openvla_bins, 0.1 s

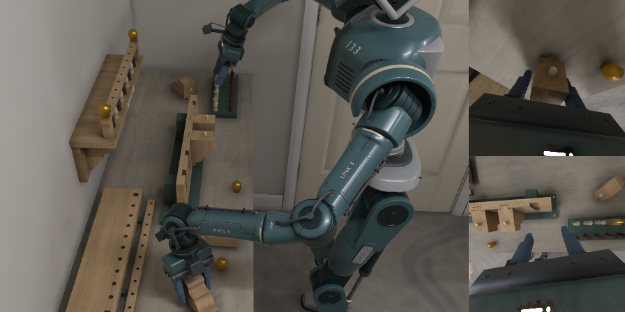R -51 -255 1654, -36 74 56, -14 -64 75, 56. L -96 326 1259, 13 88 46, 83 -35 44, 60. Base. Camera 1094, 2 -77 -64

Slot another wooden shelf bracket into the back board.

128 128 128 128 128 128 131 128 128 128 128 128 128 138 128 128 128
